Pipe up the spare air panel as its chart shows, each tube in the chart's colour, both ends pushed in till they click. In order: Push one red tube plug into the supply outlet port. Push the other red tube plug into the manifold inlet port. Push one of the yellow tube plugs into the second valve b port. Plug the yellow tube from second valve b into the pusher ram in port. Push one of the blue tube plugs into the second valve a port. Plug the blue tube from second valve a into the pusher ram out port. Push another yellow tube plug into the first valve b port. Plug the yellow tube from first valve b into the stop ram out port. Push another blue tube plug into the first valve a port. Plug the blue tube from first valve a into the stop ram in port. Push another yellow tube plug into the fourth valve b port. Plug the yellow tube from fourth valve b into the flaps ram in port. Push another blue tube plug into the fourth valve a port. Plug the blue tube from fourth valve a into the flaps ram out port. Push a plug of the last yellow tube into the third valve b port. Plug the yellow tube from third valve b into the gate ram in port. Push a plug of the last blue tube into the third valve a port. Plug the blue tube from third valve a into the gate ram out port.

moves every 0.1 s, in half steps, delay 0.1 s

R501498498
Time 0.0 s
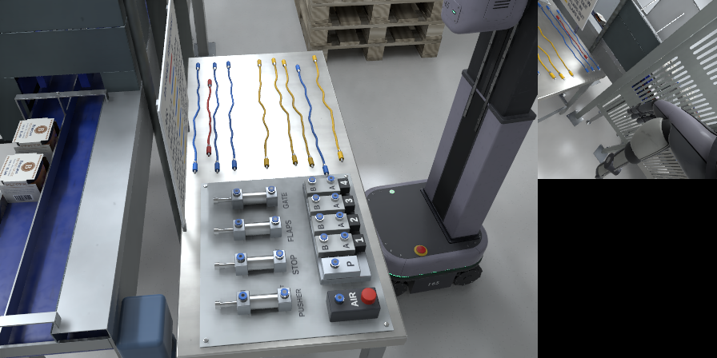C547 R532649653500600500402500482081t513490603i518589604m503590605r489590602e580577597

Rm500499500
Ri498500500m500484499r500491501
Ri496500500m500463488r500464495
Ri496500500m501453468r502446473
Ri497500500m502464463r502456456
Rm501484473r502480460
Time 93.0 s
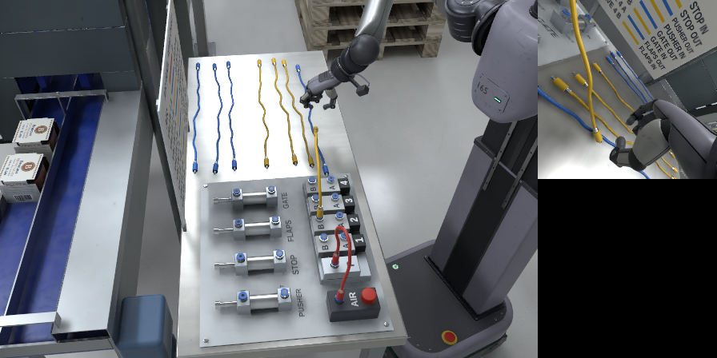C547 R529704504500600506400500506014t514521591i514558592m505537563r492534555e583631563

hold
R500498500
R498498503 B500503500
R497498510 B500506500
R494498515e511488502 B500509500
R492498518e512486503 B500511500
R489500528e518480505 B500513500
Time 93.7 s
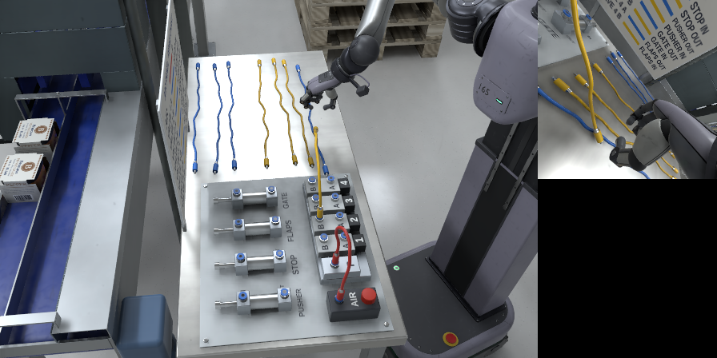C547 R530704503500600506400500506014t514521591i514558592m505537563r492534555e586630561

R488500530 B501514500
R487500531 B501515500
R485498530 B500514500
R486498529 B500513500
R489498528 B500511500
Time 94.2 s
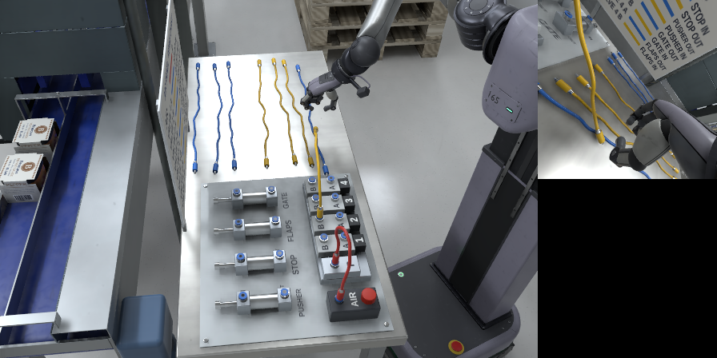C547 R530704502501600506400500506014t514521591i514558592m505537563r492534555e592627555

R491500525 B500509500
R493500517 B500507500
hold
hold
hold
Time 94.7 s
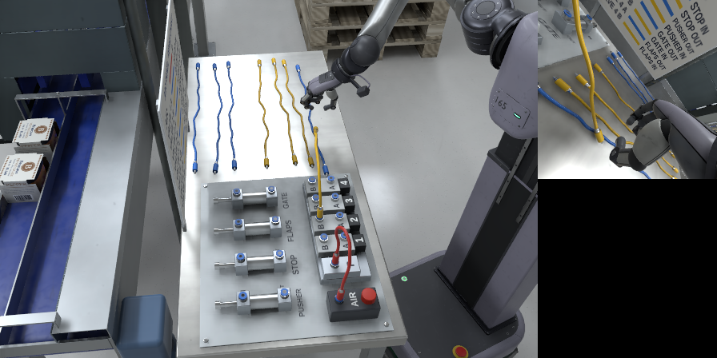C547 R530704503500600506400500506014t514521591i514558592m505537563r492534555e595626552

hold
hold
hold
R500514496t500501500i500499500
R499532495500502500500t500504499i500497499m500500499r500500499
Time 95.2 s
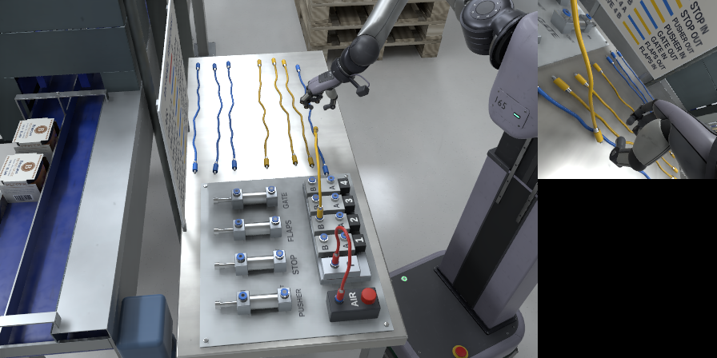C547 R530704503500600506400500506014t514521591i514558592m505537563r492534555e595626552

R496552491t500502500i500498500r500501500
R496564491497504501500t500503499i500497499
R496566491t500499500i500500501r500500501
R498564492t500499500m500500501
R499552495
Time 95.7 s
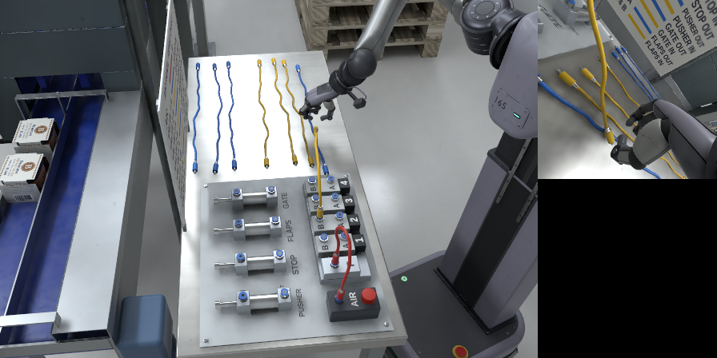C547 R529715502500600505400500507010t514524590i514555592m506537562r492534556e588631551

R500542496500502500500
R501526498
hold
R501504498500500500500
R501500498
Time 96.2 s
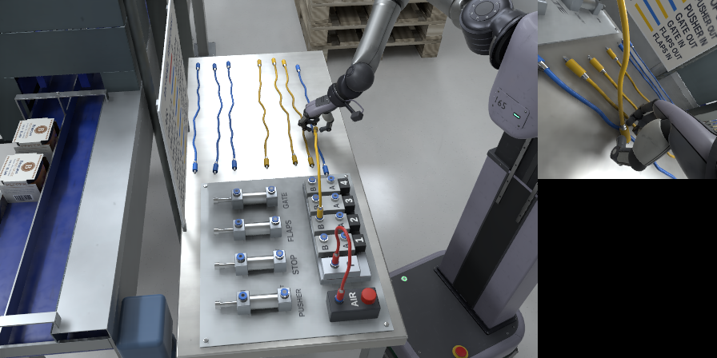C547 R529722502500600504400500508011t514523590i514556592m506537563r492534556e585633550

hold
hold
Rt501505500i501494499
hold
Rt500504500
Rt500502500i500495500
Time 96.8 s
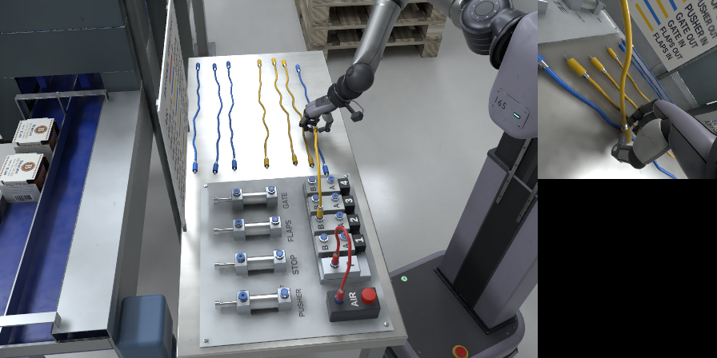C547 R529722502500600504400500508004t515527590i515551591m506537563r492534556e586633550

Rt500497500i499500500
Rt500503498i501495498m500500498r500500498
Rt501509495i502491494m500500497
Rt501513494i502488493r500500497
Rm500500497
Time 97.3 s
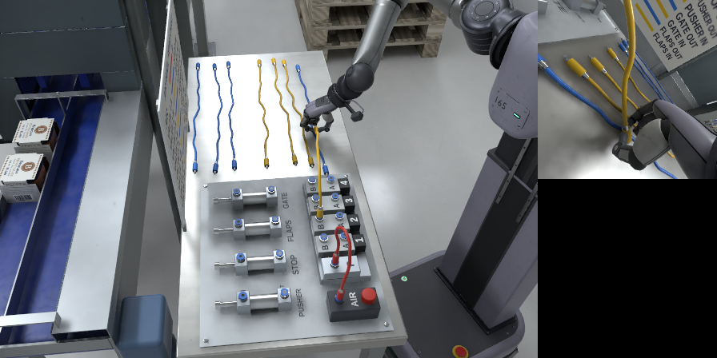C547 R529722502500600504400500508002t515528589i517548590m506537560r492534554e586633550

Rt502512495i501488494m500500497r500500498
Rt502508497i497492496r500500498
Rt503504499i497495498m500500497r500500498
Rr500500498
Ri500495497m500500498r500500498
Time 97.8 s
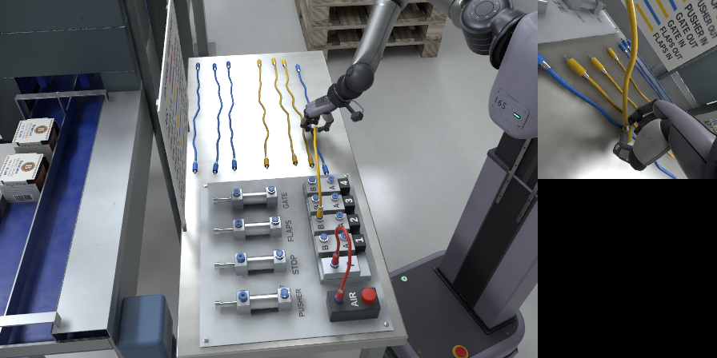C547 R529722502500600504400500508002t515528590i516547591m506537556r492534551e586633550

Rm500500498r500500498
hold
Rm500500498r500501498
R501496498
R499482497
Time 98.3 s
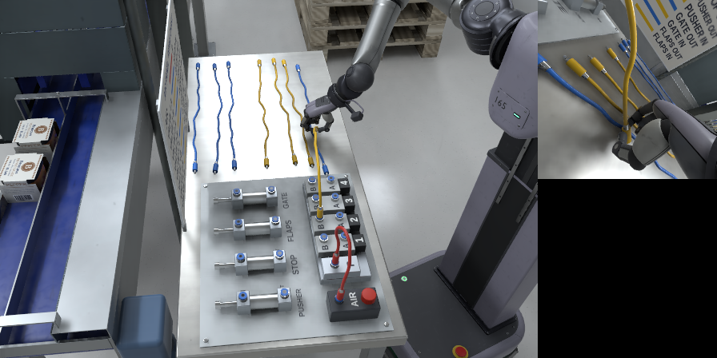C547 R529722502500600504400500508002t515527590i515548591m506537553r492535548e586633550

R496466491497500501500
R487456474493500500500m500501499r499501499
R476456454489498498500
R460464424484496500500
R448474401480496498500
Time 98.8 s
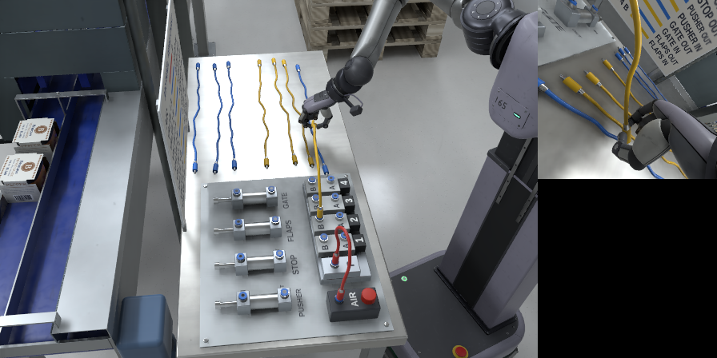C547 R526715496501600499400501507003t516527590i515548591m506538552r491536547e585633549

R438482386476496498500
R434486377473496498500t500506498i501494497
R436486374473494498500
R441484369472494500500t500508497i501492496
R447482368472494500500t501509496i502491495e433540441
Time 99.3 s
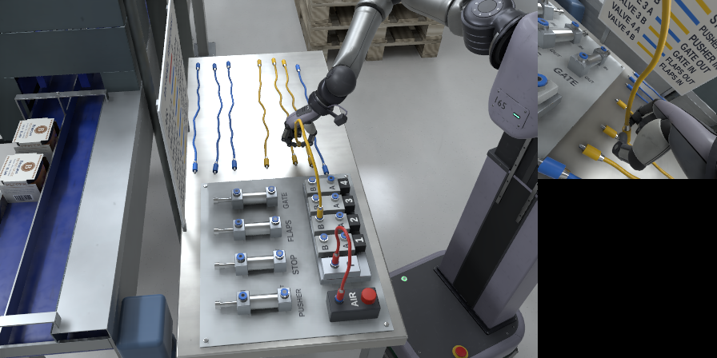C547 R513712472502598482400503504003t515528590i515548591m506538552r491536547e571641540

R454478367472494500500t501510495i502490494
R461476367472494500500t501512495i502489493
R467470365474494501500t502513494i502488492
R469468365474494501500
R469466365474494501500t503513494i501487492
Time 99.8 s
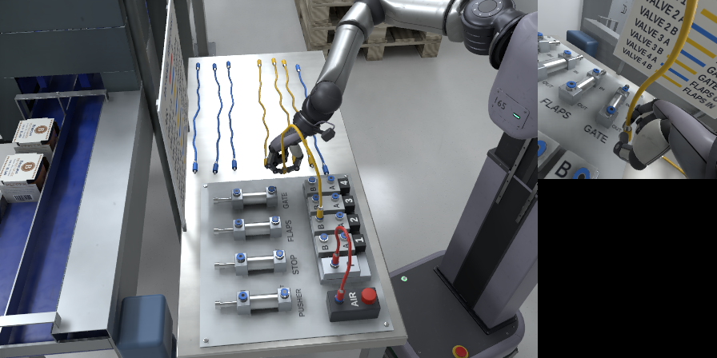C547 R505707444504593464400504499001t514529589i515547591m506538552r491536547e558647527

R464468366474494501500e455528419
R458472368474494501500
R449476372474494501500
R440480376473494503500
R432484378473494503500
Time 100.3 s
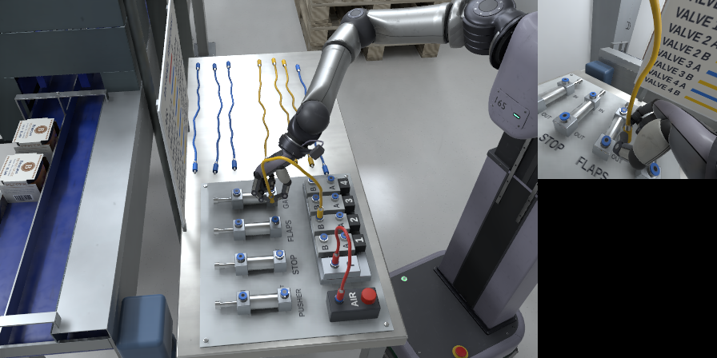C547 R496702417506585448400503494001t515529589i516547591m506538552r491536547e550652509

R429490379473494503500e475520387
R435492375473494503500e484522380
R446496372473496503500
R466498370474498506500
R483500368474500506500
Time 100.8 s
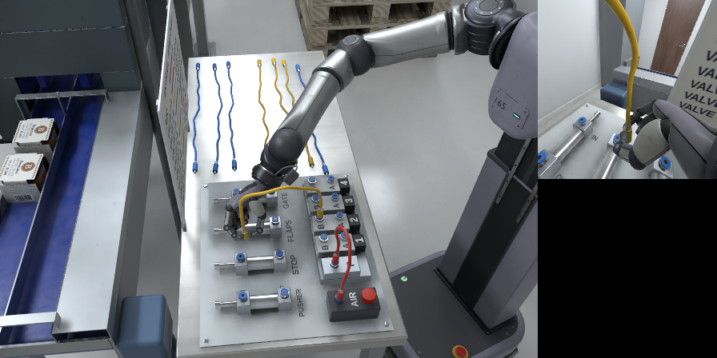C547 R484700392508574433401501489001t515529589i516547591m506538552r491536547e546656485

R498502379478502506500
R504506392482502503500
R507516419
R505522443
R505518468
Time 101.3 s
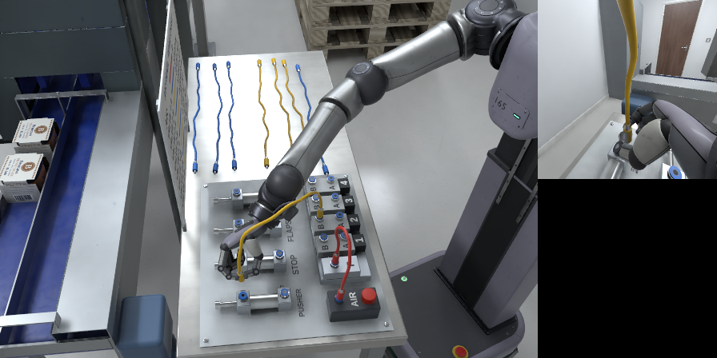C547 R484702371506566425401498490001t515529589i516547591m506538552r491536547e550658464

Rt502509497i502490494r500501500
Rt502505499i501493496
hold
R502500501
Rt500505498i501496499
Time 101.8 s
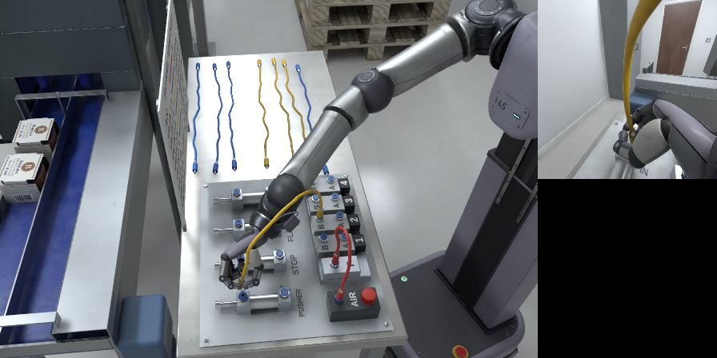C547 R484703369506566425401498490000t516532589i517542588m506538552r491537547e552658461

Rt499505498i500496500
Rt499502502i500500503m500499510r501497509
R503498499t499503501i500498501
Rt499504501i500497500
Rt500505500
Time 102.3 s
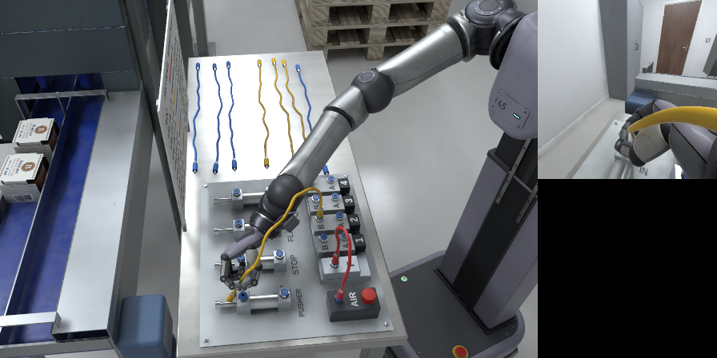C547 R484704369506566425401497490000t514533591i516542592m506537561r492534555e552658461

Rt500506500
hold
Rt501507498
Rt501508495i501493495r500500499
Rt503513491i503488491m500500497r500500497
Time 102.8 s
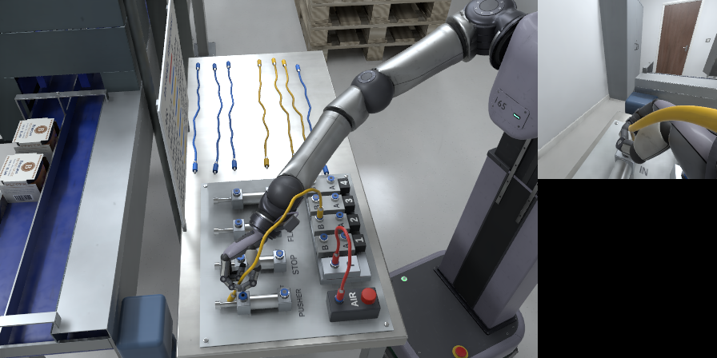C547 R484704369506566425401497490000t514535593i517543593m506537562r492534555e552658461

Rt503517487i503484487
Rt503515489i501486489
Rm500500497r500500498
Rr500500498
Rm500500497r500500498
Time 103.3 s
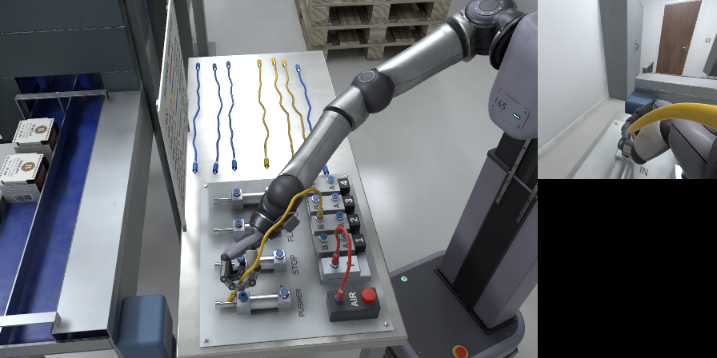C547 R484703369506566425401497490000t512536591i516542592m506537557r492534552e552658461

Rm500500497r500500498
Rr500500498
Rm500500498r500500498
Rm500500498r500501498
Rm500501498
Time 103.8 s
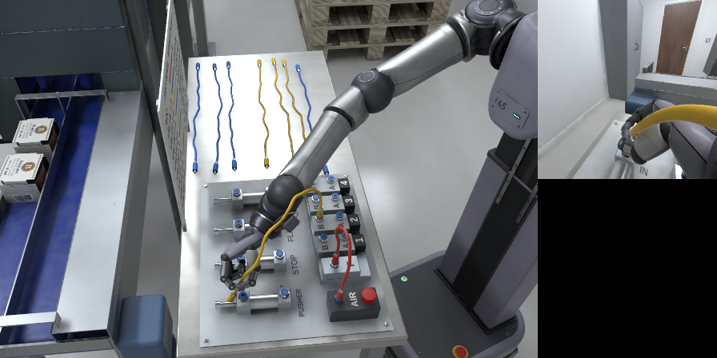C547 R484703369506566425401497490000t512536591i516542592m506537554r492534549e552658461

hold
Rr500501499
hold
hold
Rr499501499
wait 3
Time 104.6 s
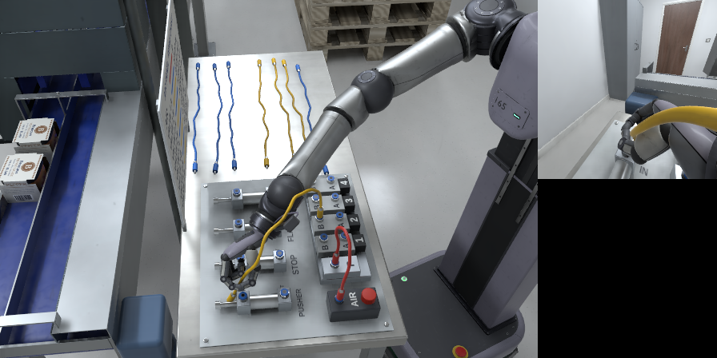C547 R484704369506566425401497490000t512536591i516542592m506538553r491536546e552658461

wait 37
R503484502489498503500
R503472502482498503500
R502474504482498503500
Re499510513
hold
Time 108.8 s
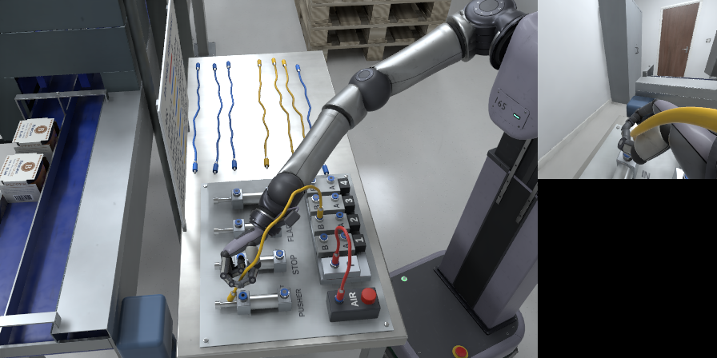C547 R484700370505560420401495490000t512536591i516542592m506538553r491536546e551659464

hold
hold
hold
hold
hold
hold
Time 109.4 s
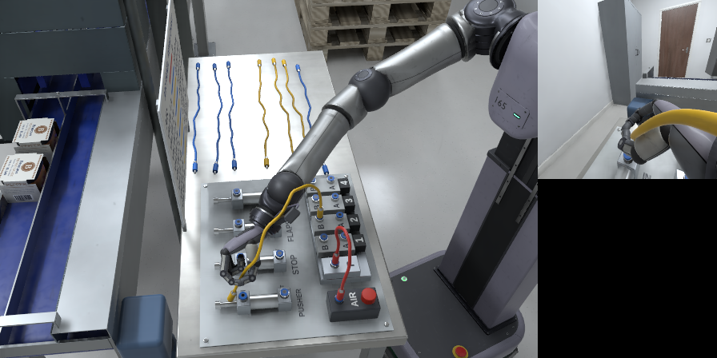C547 R484700370506559420401495489000t512536591i516542592m506538553r491536546e551660464

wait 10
R503478502488498500500
R502460504476496502500
R504446509463496504500
R505442515458494506500
R505444531459490507500
R505450551465486510500
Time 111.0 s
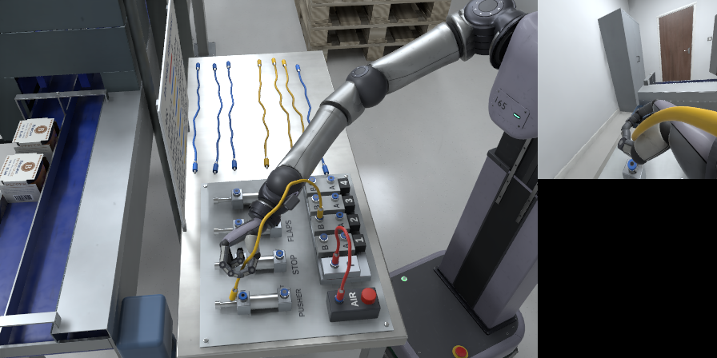C547 R484692371507543410401491488000t512536591i516542592m506538553r491536546e549660471

R505464572470482513500
R505478588475482511500
R508488595483482509500
R510494596493484505500
R512496595503486502500
